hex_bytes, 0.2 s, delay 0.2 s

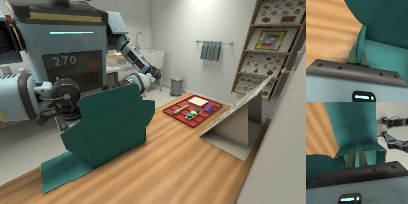R -258 371 385, 0 100 0, -65 0 76, 12. L -63 408 511, 38 81 -45, -78 2 -62, 9. Base. Camera 442, 0 45 89, 100 -1 0

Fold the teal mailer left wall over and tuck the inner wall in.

7FC8087E4800800800DED7FD7EE80F7FE7FC813EDB800800800
